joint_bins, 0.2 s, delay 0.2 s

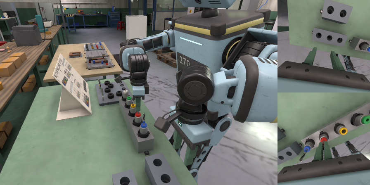R joints 92 0 -84 87 -100 96 -79, 399 79 1003, 0 0 -100, -27 -96 0, 5. L joints 131 76 -119 116 -84 87 -142, 378 401 1058, 0 0 -100, -1 -100 0, 46. Torso joints 500. Base. Camera 592 655 1413, -28 -83 -48, -95 32 1

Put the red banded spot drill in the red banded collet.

127 128 127 128 127 127 128 0 128 128 128 128 128 128 128 107 128 128 128 128
